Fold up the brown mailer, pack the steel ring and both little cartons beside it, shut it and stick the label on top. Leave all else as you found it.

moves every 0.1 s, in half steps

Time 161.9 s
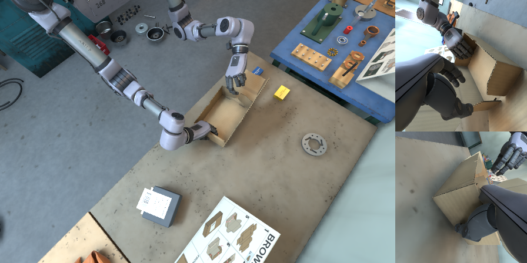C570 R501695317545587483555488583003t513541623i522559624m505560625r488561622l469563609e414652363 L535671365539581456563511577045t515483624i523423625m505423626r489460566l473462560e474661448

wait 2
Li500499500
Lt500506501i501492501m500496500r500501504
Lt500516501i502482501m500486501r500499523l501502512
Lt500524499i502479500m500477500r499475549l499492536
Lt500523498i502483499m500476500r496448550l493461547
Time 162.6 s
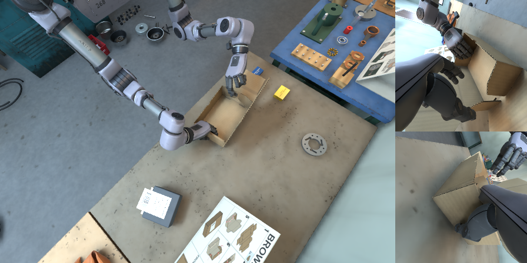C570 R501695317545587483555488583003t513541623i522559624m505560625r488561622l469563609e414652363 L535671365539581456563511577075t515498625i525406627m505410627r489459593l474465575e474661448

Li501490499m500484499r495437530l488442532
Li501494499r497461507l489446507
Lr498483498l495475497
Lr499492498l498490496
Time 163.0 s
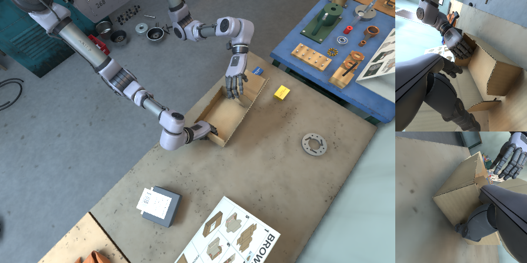C570 R501695317545587483555488583003t513541623i522559624m505560625r488561622l469563609e414652363 L535671365539581456563511577096t515512623i526396625m505394626r484399622l461403606e474661448

Ll499495497
L504496514503500506500t500492502i499506501m500503500r500504500l500501500
L514486530506502515500t500488501i499510501m500506499r501510500l501506503
R497520506 L524478545507504521500t500486501i499512501m500509500r501512500l502507503
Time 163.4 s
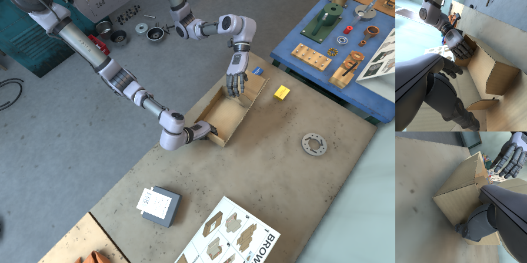C570 R501695317546587483555488583003t513541623i522559624m505560625r488561622l469563609e414652363 L537669368534584458563513577091t515506624i525401625m505397625r484400622l462405607e479660451

L527476549507504525500t500488500i499511500m500510500r501511500l501507502
L527476549507504525500t500490500i499510500m500511500r501510500l502508502
L526476547507502525500t500489500i499510500m500511500r501511500l502508501
L527480551507504525500t500495500i499510500m500511500r501511500l501506500
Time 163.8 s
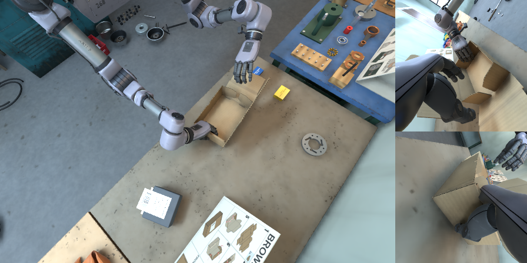C570 R501695317545587483555488583003t513541623i522559624m505560625r488561622l469563609e414652363 L541665377520590461562519576067t515493624i524413625m505409625r486412622l464414609e495655462

L529486551503504522500t500496500i500505500m500511500r500505500l501505500
L533500554498504516500t500497500i500504500m500505500r500504500l501504500
L540516559491504511500m500504500
L543528563487504508500t500499500m500501500
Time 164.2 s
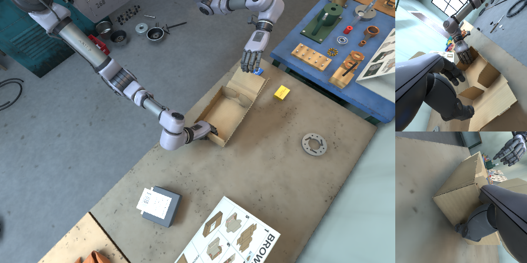C570 R501695317545587483555488583003t513541623i522559624m505560625r488561622l469563609e414652363 L549663389504592460561529574051t515487624i523421625m505420625r486421622l465421609e505647475

L543532563487504506500t500490499i500506499m500504499
L542530561487504506500t500498500i500501500m500501500
L542530561485504506500i500499500
L535526552488504504500
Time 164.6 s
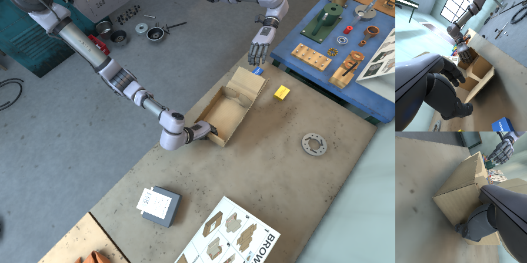C570 R501695317545587483555488583003t513541623i522559624m505560625r488561622l469563609e414652363 L558670402499587450562540568045t515483624i523423625m505422625r486421622l465421609e510641487

L516512526t500502500
L503504508
L499502504500500500500
hold
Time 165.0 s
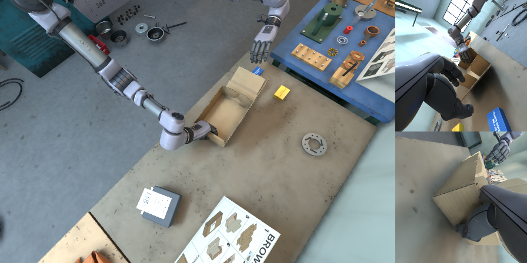C570 R501695317545587483555488583003t513541623i521559624m505560625r488561622l469563609e414652363 L561671405498585448562542566048t515485624i523422625m505422625r486421622l465421609e511639488

hold
L484536514508498501500
L471570524516496502500
L467588523518496500500
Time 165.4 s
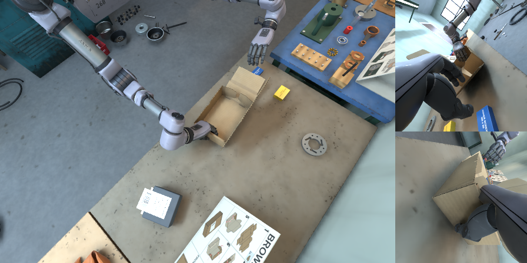C570 R501695317545587483555488583003t513541623i521559624m505560625r488561622l469563609e414652363 L559676407498587451561539568048t515485624i523422625m505422625r486421622l465421609e508642489

L476580513514496500500
L480546499508498503500
L482506486501500506500
L487482482497502506500
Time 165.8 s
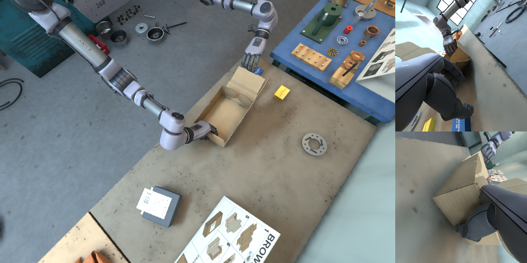C570 R501695317545587482555488583003t513541623i521559624m505560625r488561622l469563609e415652363 L554689408498591459559535573047t515485624i523422625m505422625r486421622l465421609e504646487

L488476483495502505500
L490474483494502503500
L490472483495502505500m500499500
L488466471493502505500
